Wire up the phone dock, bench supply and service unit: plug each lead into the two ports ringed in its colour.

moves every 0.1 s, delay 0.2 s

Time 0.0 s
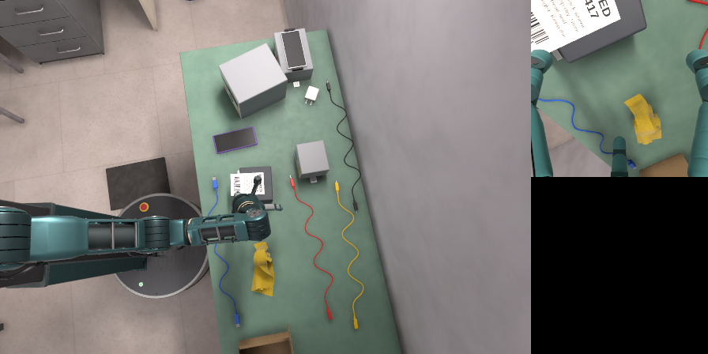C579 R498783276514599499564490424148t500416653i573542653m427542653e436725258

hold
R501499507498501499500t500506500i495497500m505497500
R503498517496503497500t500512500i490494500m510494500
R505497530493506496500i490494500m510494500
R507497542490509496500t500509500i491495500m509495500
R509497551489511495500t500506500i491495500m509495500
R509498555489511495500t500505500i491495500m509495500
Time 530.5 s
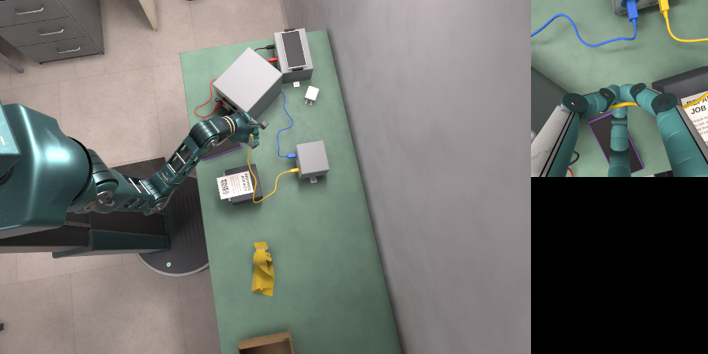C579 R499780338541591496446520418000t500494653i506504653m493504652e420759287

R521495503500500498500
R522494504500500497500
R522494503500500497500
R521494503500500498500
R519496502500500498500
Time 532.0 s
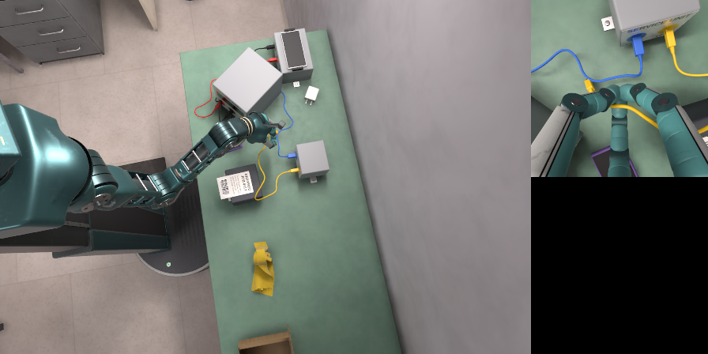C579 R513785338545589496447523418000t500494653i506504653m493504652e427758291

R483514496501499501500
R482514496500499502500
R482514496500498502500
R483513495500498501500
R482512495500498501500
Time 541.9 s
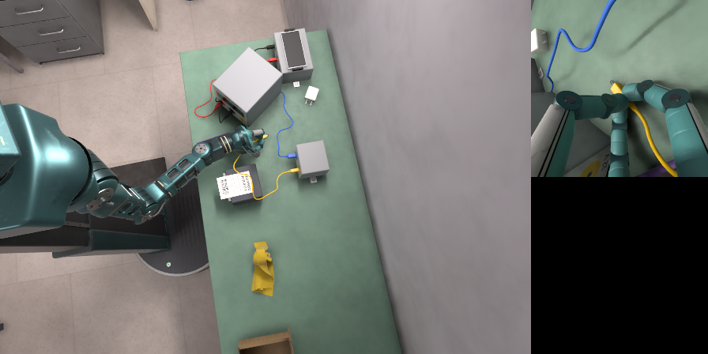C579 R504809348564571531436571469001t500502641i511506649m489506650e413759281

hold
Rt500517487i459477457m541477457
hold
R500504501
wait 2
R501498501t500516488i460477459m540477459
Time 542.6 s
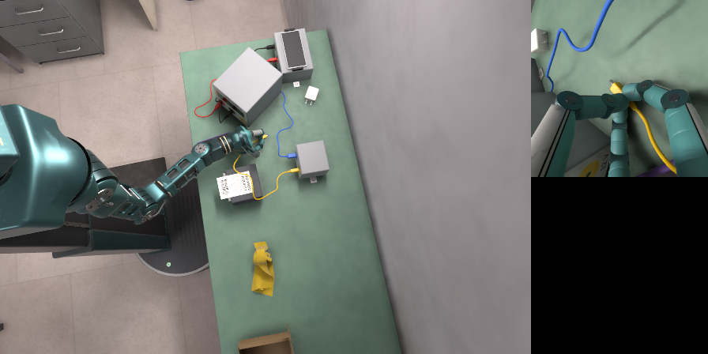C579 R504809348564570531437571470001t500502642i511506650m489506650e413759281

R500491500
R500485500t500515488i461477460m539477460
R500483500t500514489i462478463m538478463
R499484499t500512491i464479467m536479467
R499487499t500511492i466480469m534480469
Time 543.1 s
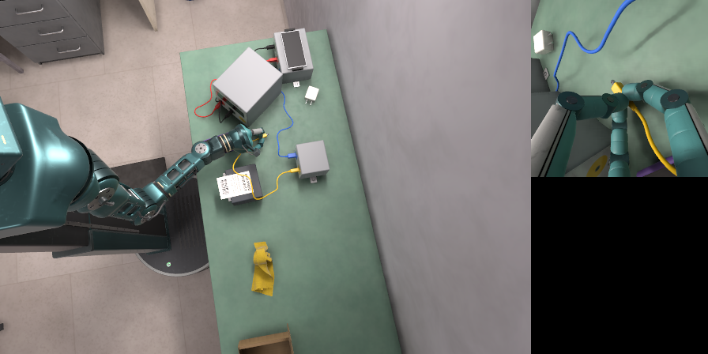C579 R504805348564571531436571469001t500502643i511506650m489506650e412759280

R500492500t500510493i467481471m533481471
Rt500508494i468482473m532481473
Ri469482474m531482474
Rt500507496i470483476m530483476
Rt500506496i471483477m529483476
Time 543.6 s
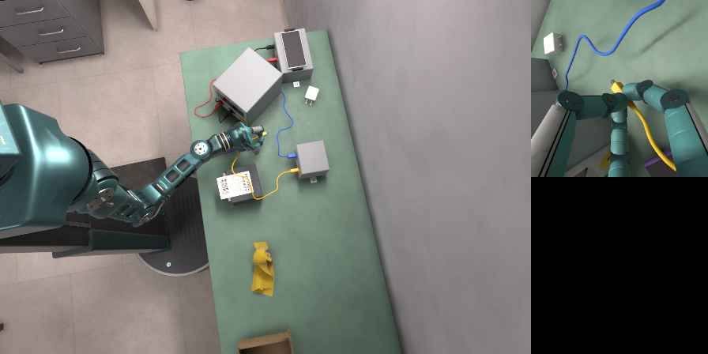C579 R504801348564571531436571469001t500502643i511506651m489506651e411759279

Rm529483477
R494495500501502499500t500505496i472484478m528484478
R486490499501504498500t500504497i473484479m527484479
R479487498502504497500i474485480m526485480
R476487497504503496500t500504498i474485481
R477490497505500494500
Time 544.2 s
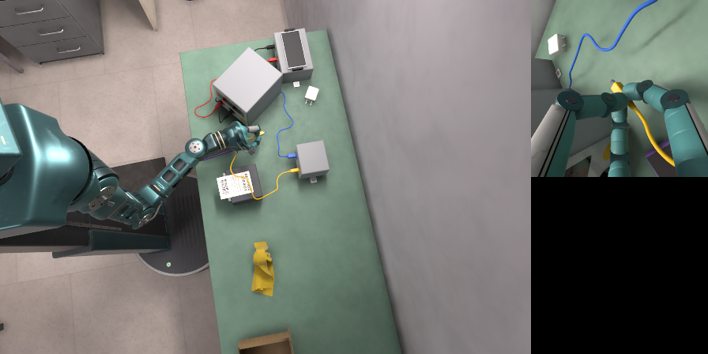C579 R500798348566569529436572472001t500502643i511506651m489506651e410759277

R479494498504496493500
R482499498504494493500
R486503498503493494500t500503498i475485481m525485481
R488505500502492494500i475486482m524486482
R489505501502492495500i476486483m524486483
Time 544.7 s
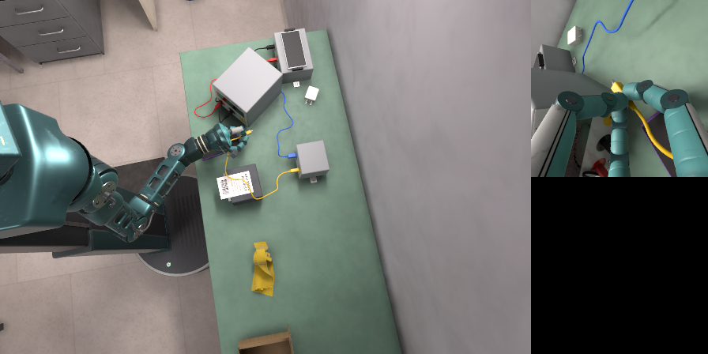C579 R489794347572559537446581476001t500502643i511506651m489506651e406757267

R490505501502492495500t500502499
R490504502502491496500
R490503504502491497500t500503499
R490504506501491498500
R490504507500490500500m524486483
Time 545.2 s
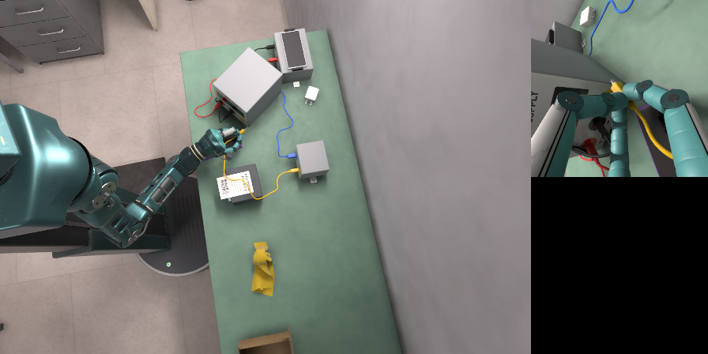C579 R483796348570551550458586471001t500501643i511506651m489506651e403756264

R491505508498490502500t500502500i477487485m523487485
R493506506497492504500t500501500i479488486m521488486
R495505505496494505500t500499501i480489488m520489488
R497504504495496505500t500497502i483490490m517490490
R498504503495498505500t500495504i487493493m513492493
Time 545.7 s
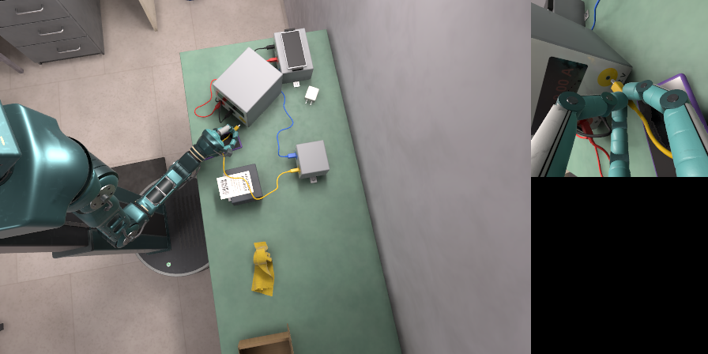C579 R479799352560554559461584462002t500501644i511507652m489506652e400756264

R498502502497499503500t500493505i490494495m510494495
Rt500493504i492495496m508495496
Rt500494503i494496497m506496497
Rt500492503i499500500m501500500
hold
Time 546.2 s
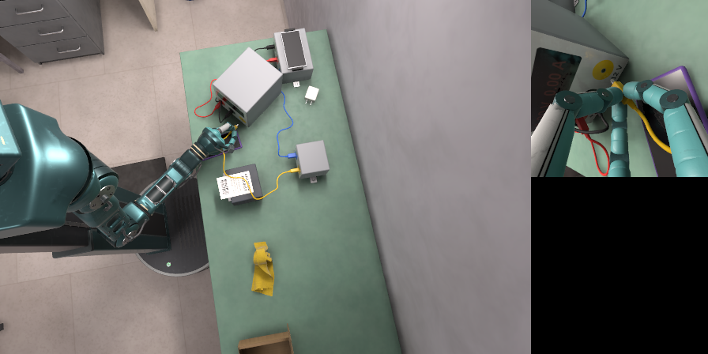C579 R478801353555561557458579456006t500494649i512507652m488507652e400756264

R503500503500500501500
R506500506499500501500t500498501
R508500508499500501500
R507500508499499501500i497498499
R505499506m502499499
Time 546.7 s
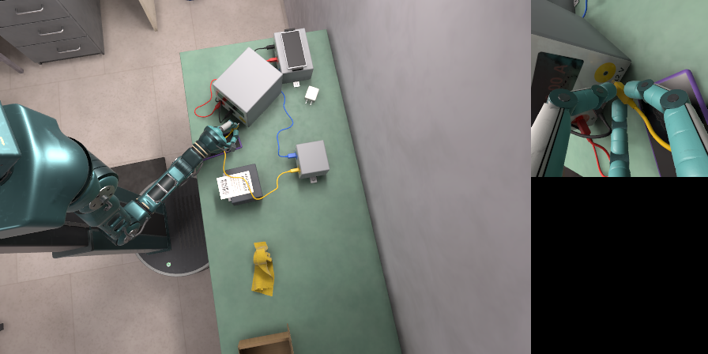C579 R479801355554562557457579456012t500487652i513508653m487507653e401756265

hold
hold
R500500499500501500500i496498498m503498499
hold
R500500500500501499500m503498498
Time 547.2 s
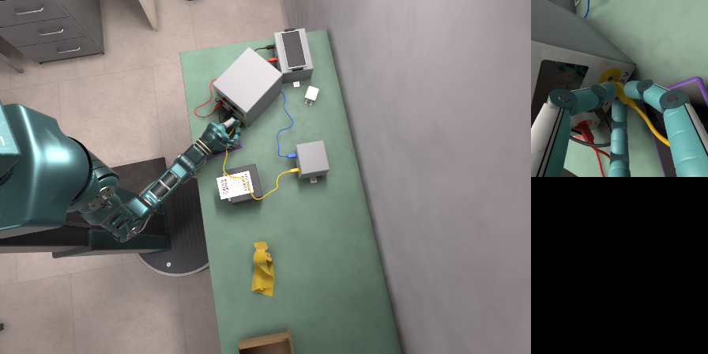C579 R481800357553563557456578455012t500486652i513507653m487507653e402757268

Ri496498498
R500500500500501498500i495497497m504498498
hold
R499499501
R500499501500501499500
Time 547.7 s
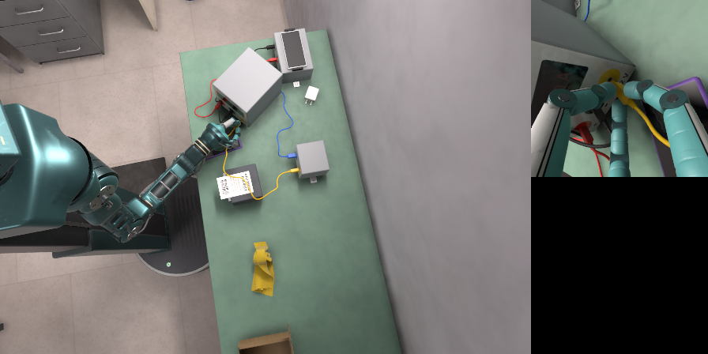C579 R481800356556561556457579456011t500486652i512507653m487507653e403757267

Rm505497498
R500500500500501498500
R500500501
R501500501
R502499502i495497498m505497498
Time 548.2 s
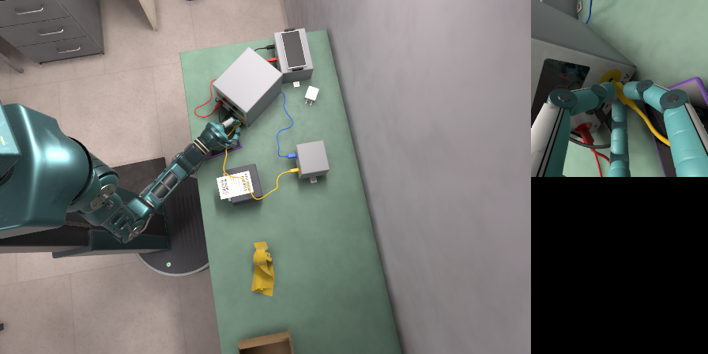C579 R481800357558560555459580456011t500486652i512507653m488507653e403757267

R502500503
R502500502i494497497
hold
Rm506497497
hold
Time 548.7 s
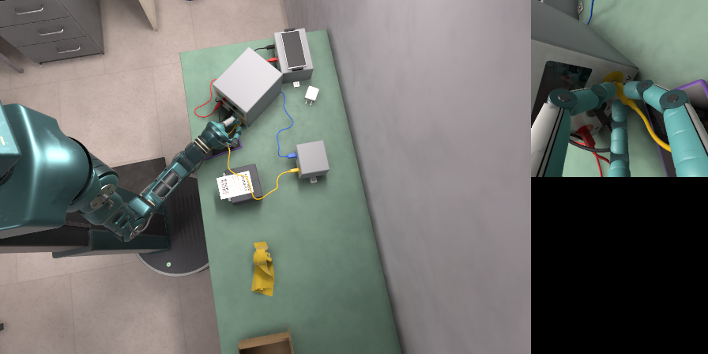C579 R482800357558560555459580456011t500486652i512507653m488507653e404757268

hold
Ri494496497
hold
R500500501
Rm506496497
R501500501i493496497
hold
R502500501
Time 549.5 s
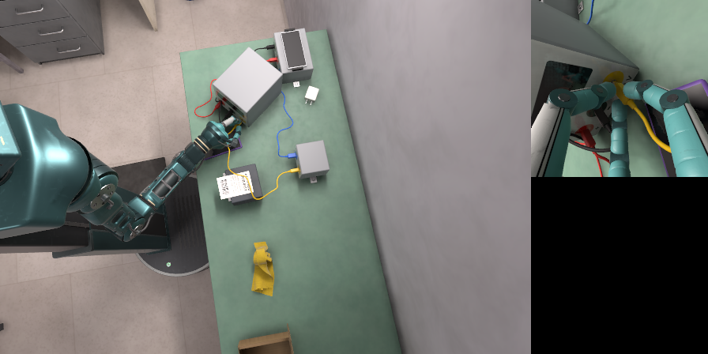C579 R482800358558560555459580456011t500486652i512507653m488507653e404757268

Rm507496497
R502500502
hold
Ri493496496
Rm507496496
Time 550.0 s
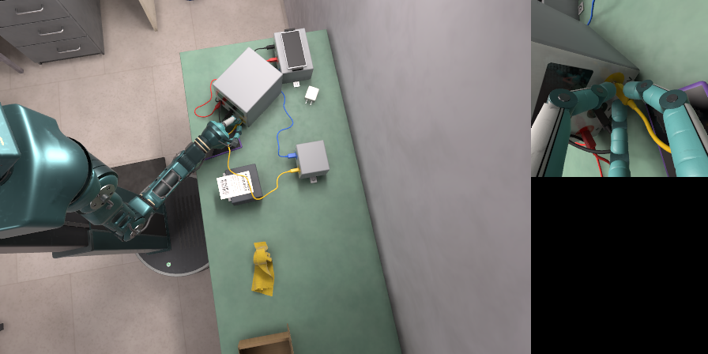C579 R482800358558560555459580456011t500486652i512507653m488507653e404757268

Ri492496496
hold
Rt500503500i496498498m504498498
R501500502t500505500i499499500m501499500
Rt500505500i499500500m501500500
Rt500505500
R500501502t500505500i499499499m501500500
R500501502t500504498i492495496m507496497
R501501501t500515490i476486484m523487485
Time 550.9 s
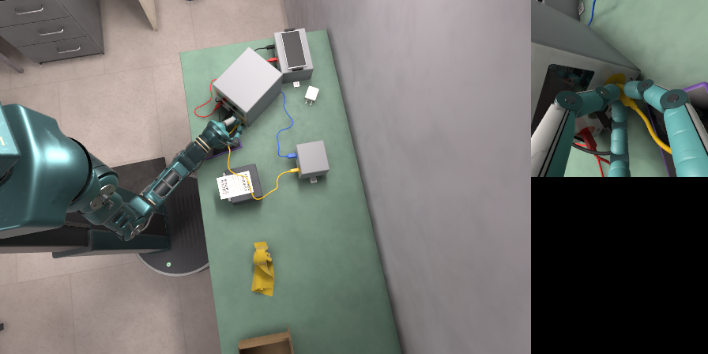C579 R482800358558560555459580456009t500492652i513508653m487507653e405757269

R502500500t500526478i462478466m537478466
Rt500532470i456474449m544474449
R502500501t500525477i456475449m544475449
R501500501t500523480m544475449
R501500501t500522480i457475452m543475452
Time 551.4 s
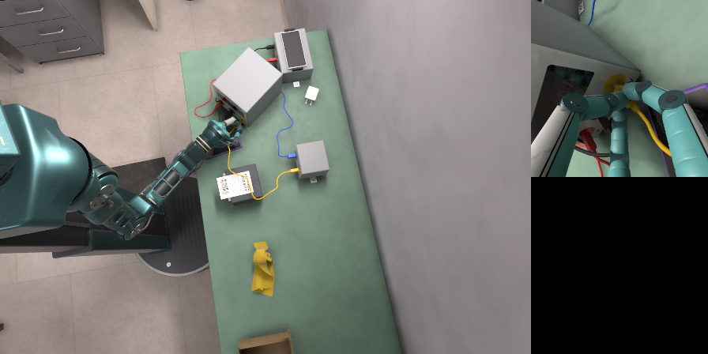C579 R483800359558560555459580456002t500503646i511506652m489506652e405757269

Rt500503499i457475451
Rt500495507i457475450
Rt500493508
R500499500t500497503
R498499498t500501499
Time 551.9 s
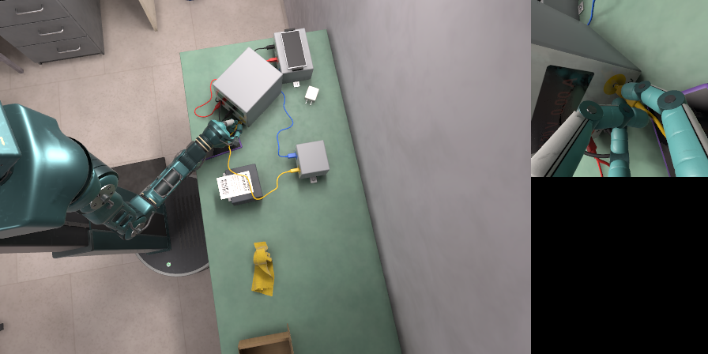C579 R483800359558560555459580456014t500523631i510506652m490506651e405758269

hold
hold
hold
R496499495
R491499490t500500501i456475448m540477453
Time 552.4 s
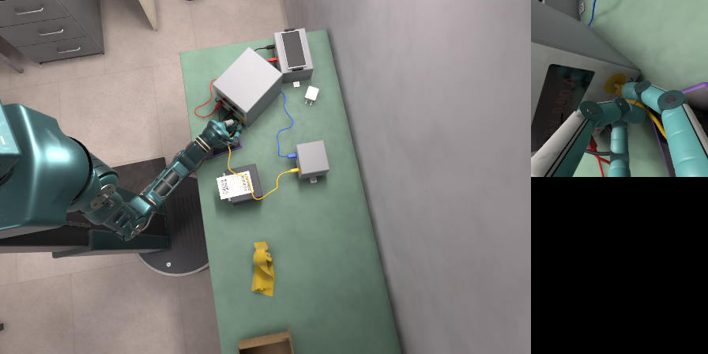C579 R482800358558560555459580456013t500521632i510506652m491505651e405757269

R489499488t500502503i455474451m530482468
R491498490500500499500t500498506i459476460m526485476
R496497493501501497500t500494508i464479469m520488484
R500496496503503496500t500487511i475485483m510494494
R503495497504505496500t500481514i484491491m502499501
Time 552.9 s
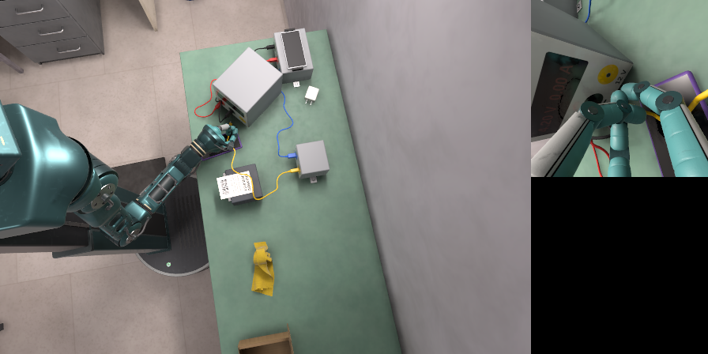C579 R478799354558560555459580456008t500523633i509505653m503498644e402756264

R505495495504506496500t500479515i490494495m497502504
R507494494504507497500t500477516i494496498m494504506
R508495493503508500500t500478514i496498498m495503503
R508496493502508502500i497498499m498501501
R508496494500508503500t500483511
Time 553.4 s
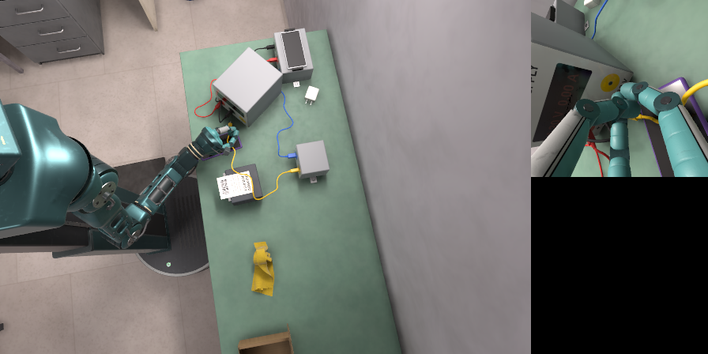C579 R480796351567552553461585465003t500515640i509505654m497502651e403756263

R509497495499509504500
R508498496499508504500t500484511
R508498498499507505500
R509499499498507505500
R510500499497507505500
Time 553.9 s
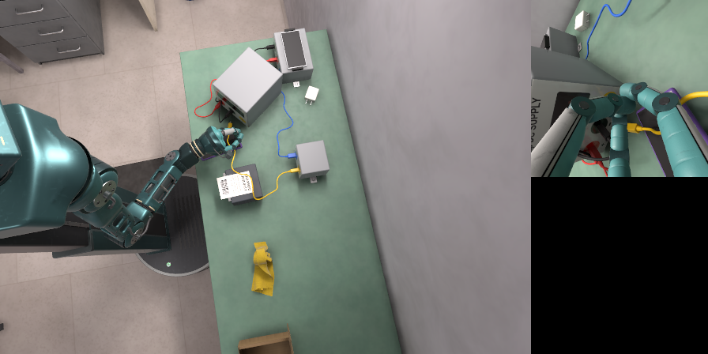C579 R485795348571556543452583472003t500511642i508505654m492505654e404756264

R511501499497506506500i496498498
R516503500496505506500
R519506501496504505500
R521510501496503505500m504498498
R521513501496501504500
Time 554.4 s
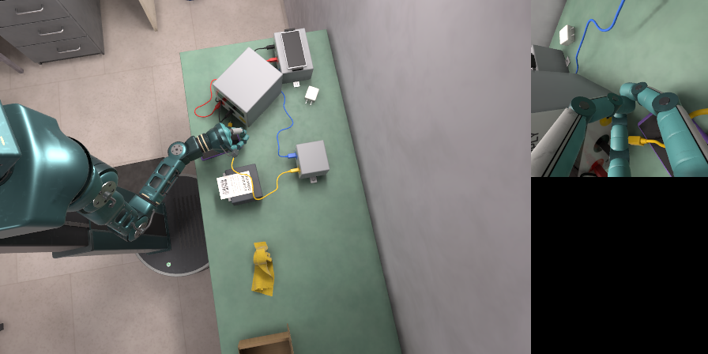C579 R491795347569565532440576475003t500511642i509505654m491505654e407758269

R519513501497500503500
R515512500498500502500
R509510500
R503509500499500500500
R500509500
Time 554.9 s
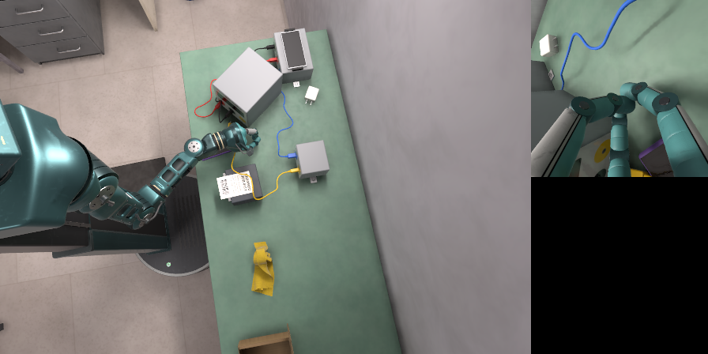C579 R501802347565571526435570472003t500511642i509505654m491505654e410759277

R499507500
R499504500
hold
hold
R500500500
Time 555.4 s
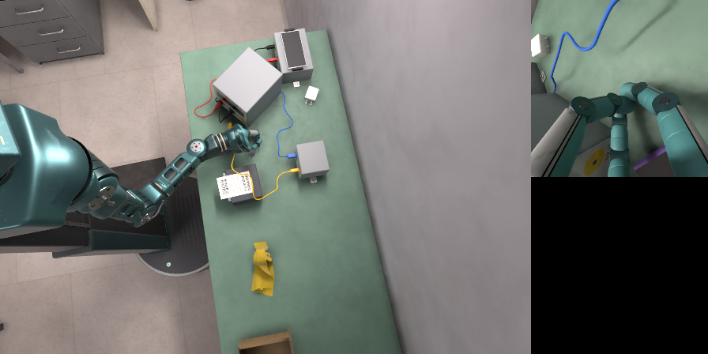C579 R502806347565571526435570471003t500511642i509505654m491505654e411759279

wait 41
R499498499500497500500m503498498
R498496498501493500500t500481510i502501499m498501499
R497495496501489501500t500473509i510506498m490506498
R496495495500487501500t500467509i514508498m487508498
R496493495500487500500
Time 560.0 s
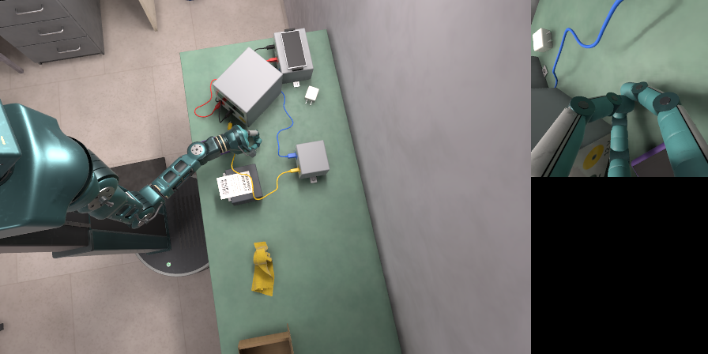C579 R501805347563571531437570467004t500507644i511506655m489506654e410759277

R495493495500487500500t500489500
R495492496500486500500t500496500
R495492496500486499500t500498500
R495490496500487499500t500497501
R494488496500487498500
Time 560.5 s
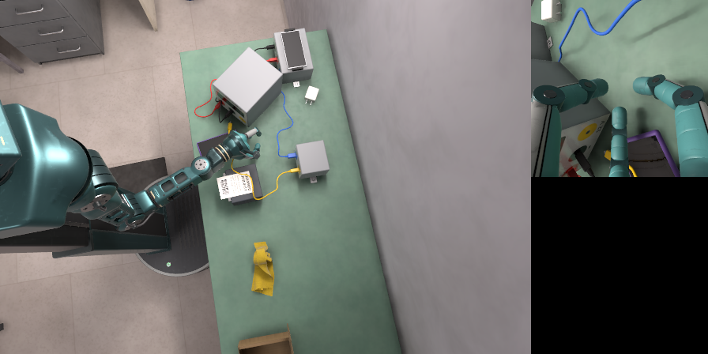C579 R498801345553572545447570452033t500477651i523513653m478513652e404758276

R493488496498487498500
R493487496497487497500
R492488496496487497500
R491489497495488498500
R491490497493489498500
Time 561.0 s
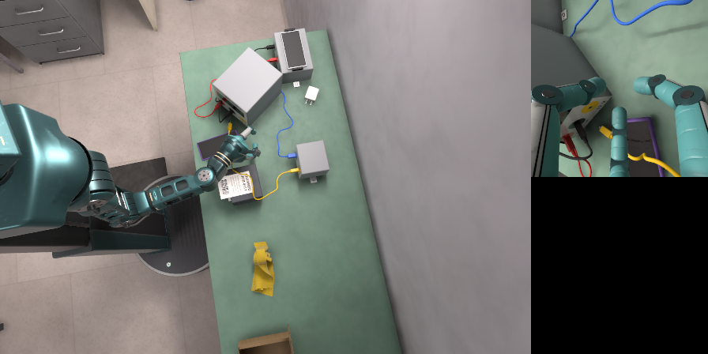C579 R494795343545571554463570439035t500474652i523513653m478513652e401758278

R491490496491489498500
R491492495490490499500
R492493495490492499500
R492494494489493499500
R492494494489493499500
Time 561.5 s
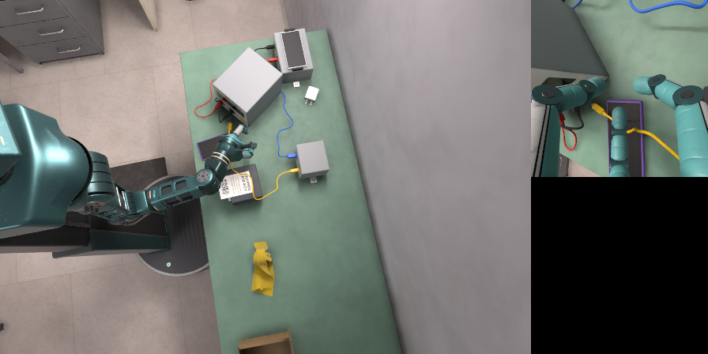C579 R489790340536578551478560423035t500474652i523513653m478513652e401758279

R492495494489492498500
R493496493489492498500
R493497492489493499500
R492498493489492499500
R491499493489491499500
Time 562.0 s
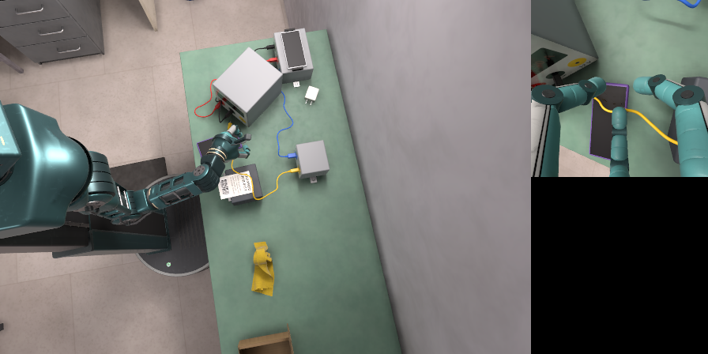C579 R485788336532586539491543410035t500474652i523513653m478513652e402758279

R491500492490491499500
R491501492491491498500
R490501492492491498500
R491501493493493498500
R493500494494495498500
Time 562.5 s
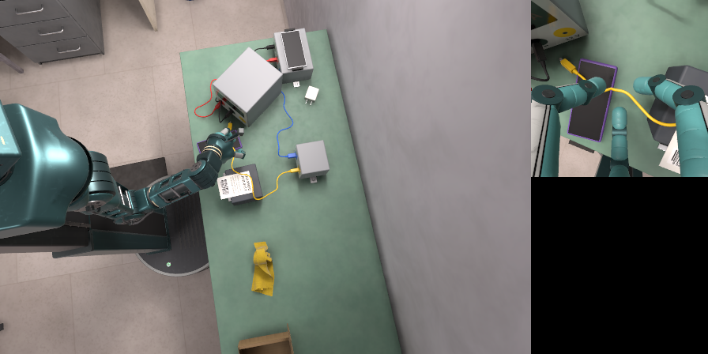C579 R480788332529592527507526404035t500474652i523513653m478513652e404758279

R496500497497497499500
hold
hold
R502506503
R504512505
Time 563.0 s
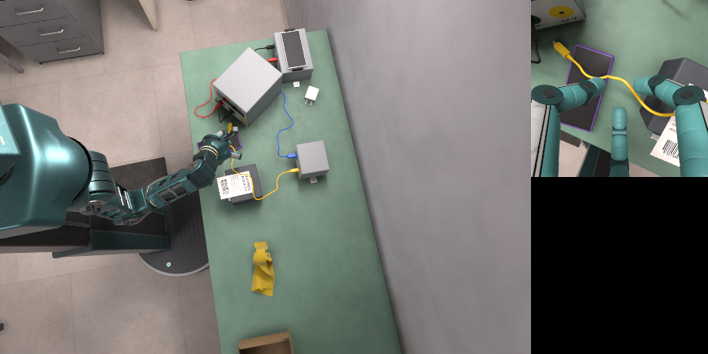C579 R477788330530593523514519403035t500474652i523513653m478513652e403758279

R505516507
R505517507
R506518507
R506518506
R506518505
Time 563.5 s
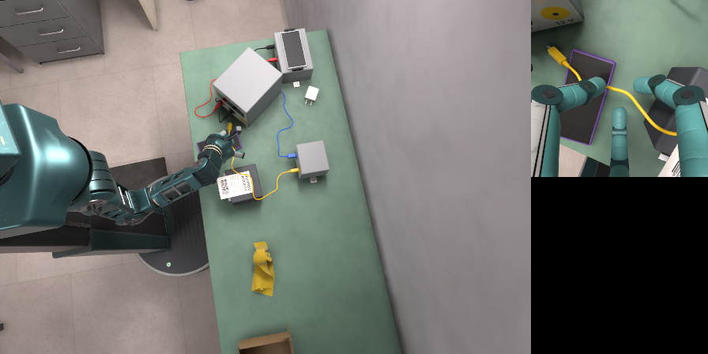C579 R479795333530593523514519403035t500474652i523513653m478513652e404759279

R506518505
R505517504
R505514504
R503508502499500499500
hold
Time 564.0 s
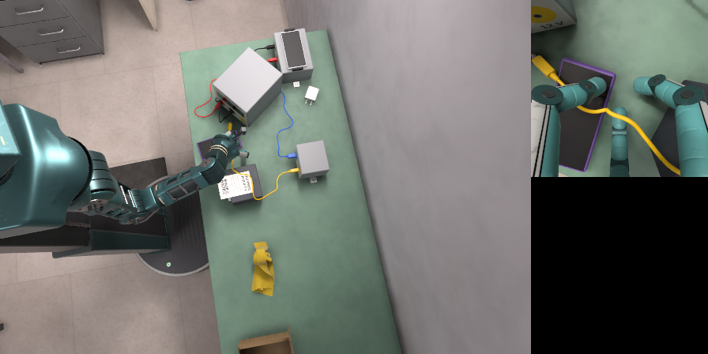C579 R482805335529593523514519403035t500474652i523513653m478513652e407759280

R500500500500500500500
R500500500
hold
Rt500502500i497499500m502499500
Rt500504500i496497500m504498500
Rt500504500
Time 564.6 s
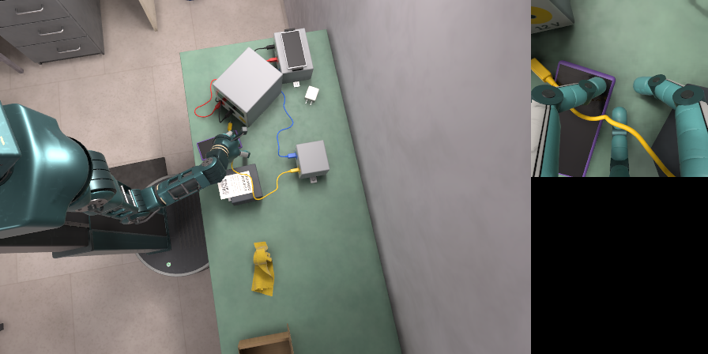C579 R483806336530593522514519403035t500474652i523513653m478513652e408759280

Rt500504500i495497500m504498500
Rt500504500i495497500m504498500
Rt500504500m504498500
Rt500504500i495497500m504498500
Rt500504500i495497500m504498500
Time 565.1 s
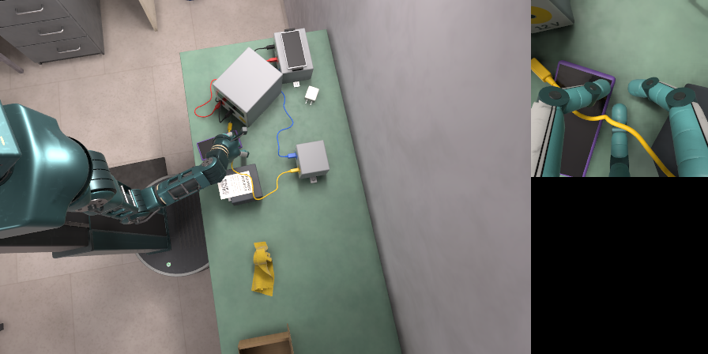C579 R483806336530593522514519403022t500480652i517510653m483510652e408759280

Rt500504500i495497500m504498500
Rt500504500i495497500m504498500
Rt500504500i495497499m504498500
Rt500504500i495497499m504497500
Rt500504500i495497500m504497500
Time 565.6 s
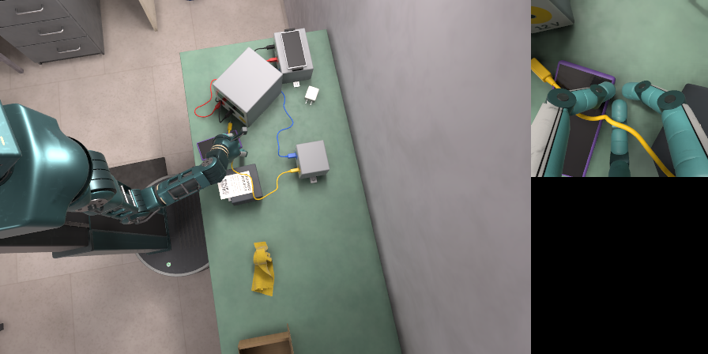C579 R483806336530593522514519403009t500486652i510506653m488507652e408759280

Rt500504500m505497500
Rt500504500m505497500
Rt500505500
Rt500501499i496498498m503498498
Rt500505498i493496496m507496496
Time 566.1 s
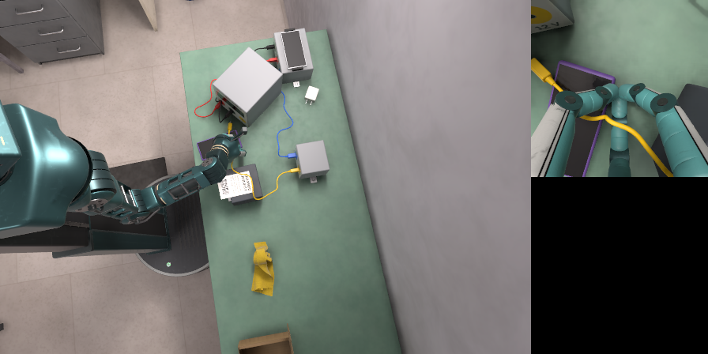C579 R483806336530593522514519403000t500491653i506504654m492504654e408759280

hold
Rt500505498
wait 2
R500499500
R499496499
R498493498
R497492498
R498491498t500504498
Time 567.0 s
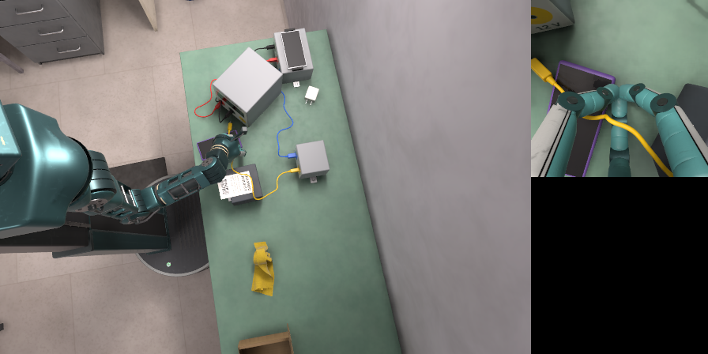C579 R483805336530593522514519403000t500492653i506504654m493504653e408759280

R499486498500501500500
R500481498500502500500
R501477498500503500500
R501474498500504500500
R501473498500504500500t500507496i488493493m511494493
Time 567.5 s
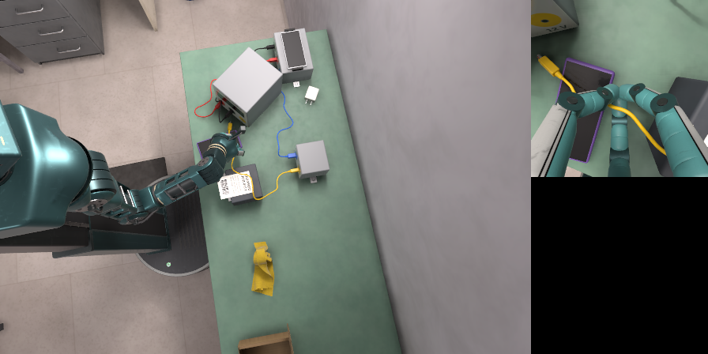C579 R482799335530593522513519403000t500492653i506504654m493504653e407759280

R502474498500504500500t500511493i483490489m516491489
R504475499500505500500t500512494i482490489m516491490
R506477499500507500500m516491490
R507483500500508500500
R508489501500509500500t500511494
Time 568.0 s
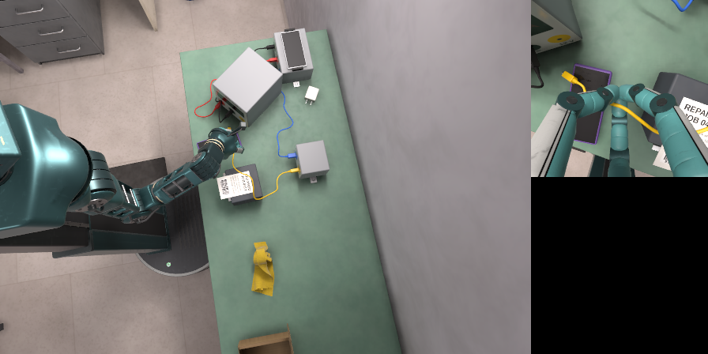C579 R483785333532593519505519402000t500493652i505503653m494504653e409759281

R508493502500509499500
R509495502500509499500
R509497503500509499500
R509499503500509499500
R509499502500509499500
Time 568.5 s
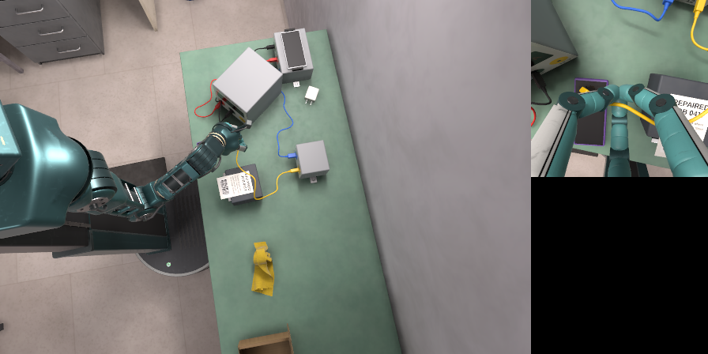C579 R488779334535592514489519402000t500493652i505503654m494504653e413759282

R509498502500509500500
R509498503500510500500
R509499503500510499500
R509499503500509499500
R510498503501509499500
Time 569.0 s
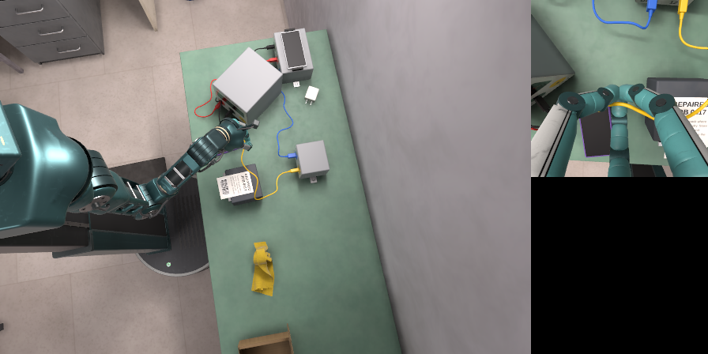C579 R493778335538592508472519406000t500493652i505503654m494504653e416759284

R512498503501509499500
R513498503500509498500
R516498504500508498500
R519498505500507498500
R521498505500506498500
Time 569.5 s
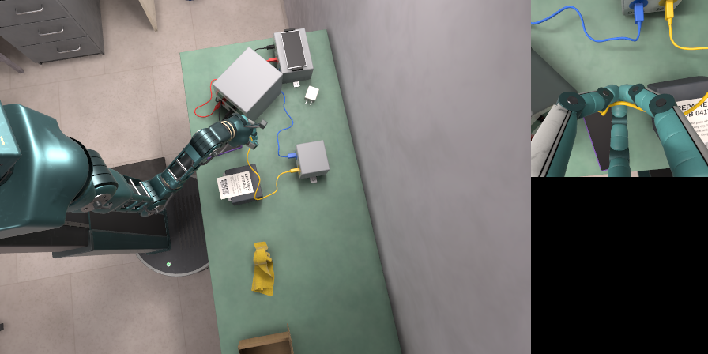C579 R499777336541591501457520412000t500493652i505503654m494504653e420759286

R521498505500505498500
R522499504500503497500
R522499504500502497500
R520498504500502497500
R517498504500502498500
